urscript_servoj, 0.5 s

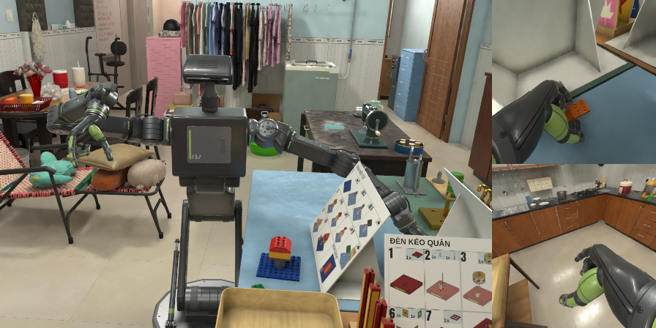R joints 118 66 -86 112 68 -83 110, 528 -293 352, 50 41 -76, 64 -77 0, 54, tips 15 0 124, 14 94 125, 7 43 74, -10 40 66, -21 39 60. L joints 38 69 -39 62 44 -51 84, 519 682 0, 38 -8 -92, -22 -98 0, 26, tips 16 -19 106, 16 -75 107, 6 -44 75, -10 -41 66, -21 -39 60. Torso joints 344. Base. Camera 1643 68 739, -94 4 -33, 4 100 3
servoj([2.0616, 1.1439, -1.5051, 1.9559, 1.1943, -1.4466, 1.9137]) # right
rq_move(112) # right
set_thumb([0.015, 0.000, 0.124]) # right
set_index([0.014, 0.094, 0.125]) # right
set_middle([0.007, 0.043, 0.074]) # right
set_ring([-0.010, 0.040, 0.066]) # right
set_little([-0.021, 0.039, 0.060]) # right
servoj([0.6647, 1.2057, -0.6751, 1.0883, 0.7656, -0.8962, 1.4679]) # left
rq_move(186) # left
set_thumb([0.016, -0.019, 0.106]) # left
set_index([0.016, -0.075, 0.107]) # left
set_middle([0.006, -0.044, 0.075]) # left
set_ring([-0.010, -0.041, 0.066]) # left
set_little([-0.021, -0.039, 0.060]) # left
set_torso([0.344])
set_base([0.000, 0.000, 0.0000])

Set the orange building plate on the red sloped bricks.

servoj([2.0614, 1.1427, -1.5052, 1.9551, 1.1943, -1.4464, 1.9138]) # right
rq_move(113) # right
set_index([0.015, 0.095, 0.125]) # right
set_little([-0.021, 0.039, 0.059]) # right
servoj([0.6621, 1.1904, -0.6767, 1.0715, 0.7495, -0.8834, 1.4749]) # left
rq_move(201) # left
set_thumb([0.017, -0.023, 0.106]) # left
set_index([0.016, -0.070, 0.107]) # left
set_base([0.000, 0.000, -0.0004])
